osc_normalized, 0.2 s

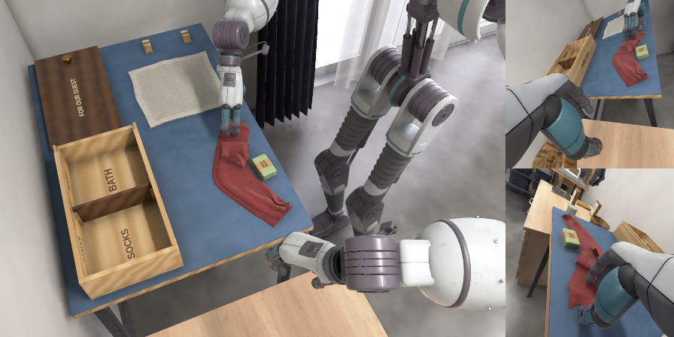R 397 -192 24, 6 9 -99, 60 79 11, 49, tips 22 24 153, 30 93 155, 6 94 154. L 529 343 150, 0 -1 -100, -46 89 0, 52, tips 21 -22 153, 30 -94 154, 6 -94 154. Camera 809 630 1038, -30 -51 -80, -86 50 0

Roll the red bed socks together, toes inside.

[0.000, 0.007, -0.019, -0.059, 0.041, 0.000, 0.31, 0.000, 0.009, 0.000, -0.001, -0.015, 0.000, 0.000, -0.017, 0.000, -0.001, 0.001, 0.000, 0.000, 0.000, 0.000, 0.12, 0.000, 0.000, 0.000, 0.000, 0.000, 0.000, 0.000, 0.000, 0.000]
